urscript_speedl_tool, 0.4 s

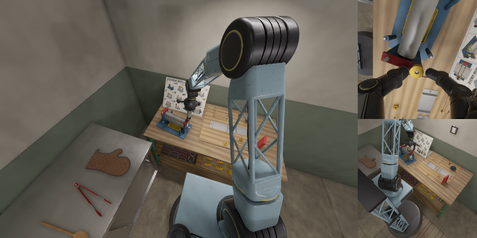R 91 719 606, -1 100 1, 17 -1 99, 33, tips 0 -30 175, 30 124 157, 0 27 177, -30 125 157. Base. Head 17 52. Camera 1775, 1 79 62, 100 -1 0

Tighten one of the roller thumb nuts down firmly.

speedl(in_tool([0.004, 0.003, 0.001, 0.01, -0.01, -1.86]), a=5)
rq_move(199)
set_thumb([0.000, 0.000, 0.000])
set_index([0.000, 0.000, 0.000])
set_middle([0.000, 0.000, 0.000])
set_ring([0.000, 0.000, 0.000])
set_base([0.000, 0.000, 0.000])
set_head([0.00, 0.00])
